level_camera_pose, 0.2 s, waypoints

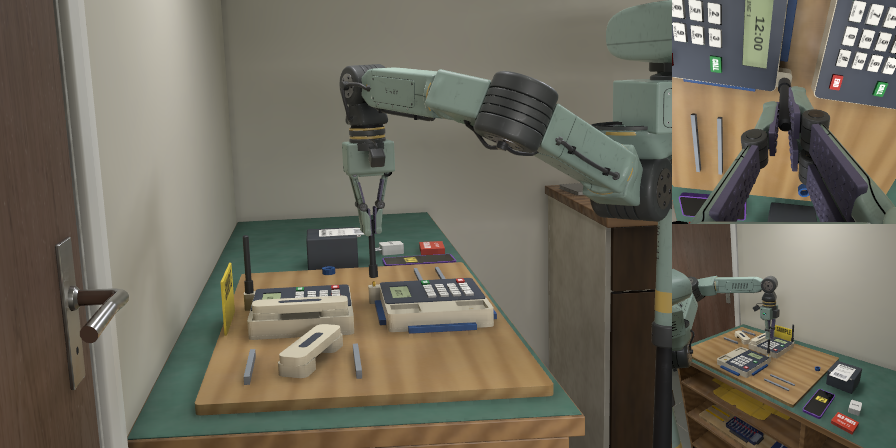R 50 277 1497, 0 100 0, -99 0 -17, 7. Base. Camera 436, -1 18 98, 100 5 0
R512569624500600500401500483007 B500500500

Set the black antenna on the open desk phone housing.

R512572624500600500401500483000
